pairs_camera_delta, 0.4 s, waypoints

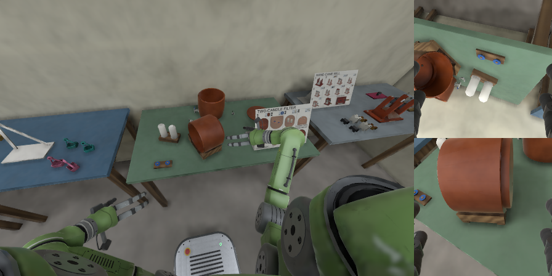R 164 -12 727, -64 -4 76, 72 -37 59, 126, tips 18 -74 147, 18 74 147, -18 74 147, -18 -74 147. L -316 258 558, 22 -5 97, -94 26 23, 126, tips 18 74 147, 18 -74 147, -18 -74 147, -18 74 147. Base. Head -10 50. Camera 804, 0 -65 -76

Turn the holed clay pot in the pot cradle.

R: position x=-4 y=-4 z=+11 rotation rx=-0.6 ry=+0.1 rz=-0.2 | L: position x=-3 y=-5 z=+9 rotation rx=-0.6 ry=+0.2 rz=-0.1 | base forward=+85 left=+11 turn_left=-0.7
